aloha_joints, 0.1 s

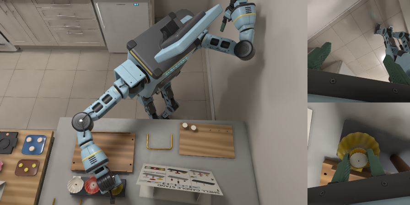R joints 97 93 -94 81 -88 77 1, 329 -679 97, 0 0 -100, -23 -97 0, 34. L joints 117 4 49 131 53 110 34, 130 477 374, -1 0 -100, 0 -100 0, 110. Torso joints 484. Base. Camera 591 -582 1378, -34 30 -89, 69 73 -2
[2.035, 0.073, 0.862, 2.280, 0.925, 1.921, 0.592, 1.00, 1.685, 1.629, -1.640, 1.420, -1.527, 1.344, 0.019, 0.31, 0.484, 0.000, 0.000, 0.000]

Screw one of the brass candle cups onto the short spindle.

[2.045, 0.076, 0.856, 2.277, 0.920, 1.922, 0.588, 1.00, 1.675, 1.632, -1.624, 1.424, -1.529, 1.346, 0.499, 0.22, 0.482, 0.000, 0.000, 0.000]
